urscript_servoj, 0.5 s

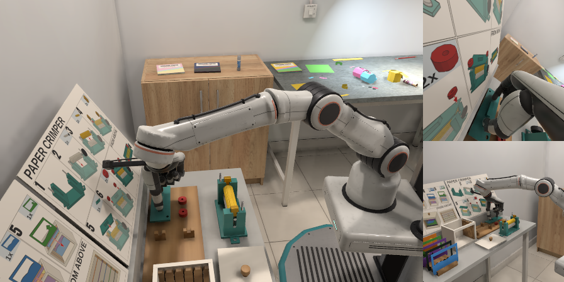R joints -26 47 51 -73 114 69, 731 186 47, 0 0 -100, 19 -98 0, 35, tips 21 28 176, 21 105 178, 9 62 105, -14 57 94, -30 55 84. Torso joints 302. Base. Camera 511 891 678, 8 -85 -53, -100 -9 -1
servoj([-0.4617, 0.8188, 0.8843, -1.2716, 1.9895, 1.2086])
rq_move(190)
set_thumb([0.021, 0.028, 0.176])
set_index([0.021, 0.105, 0.178])
set_middle([0.009, 0.062, 0.105])
set_ring([-0.014, 0.057, 0.094])
set_little([-0.030, 0.055, 0.084])
set_torso([0.302])
set_base([0.000, 0.000, 0.0000])

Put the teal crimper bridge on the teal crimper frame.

servoj([-0.4640, 0.8034, 0.9287, -1.2493, 1.9391, 1.2520])
set_index([0.021, 0.104, 0.178])
set_little([-0.030, 0.055, 0.085])
